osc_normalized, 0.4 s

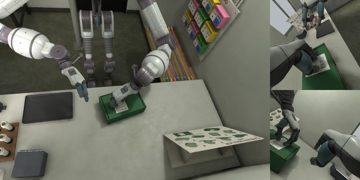R 691 -128 168, 56 21 -80, 75 28 59, 23, tips 21 27 153, 22 88 155, 8 54 93. L 708 63 99, 1 0 -100, -32 95 0, 27, tips 21 -34 153, 29 -81 154, 6 -82 154. Base. Camera 1132 -73 1005, -46 23 -86, 19 97 16

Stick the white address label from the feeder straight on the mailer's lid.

[-0.002, -0.005, -0.001, 0.000, 0.000, 0.000, 0.60, 0.000, 0.000, 0.000, 0.000, 0.000, 0.000, 0.000, 0.000, 0.000, 0.000, 0.000, 0.000, 0.000, 0.000, 0.000, 0.58, 0.000, 0.000, 0.000, 0.006, 0.000, 0.000, 0.001, 0.006, -0.005, 0.000, 0.000, 0.000]
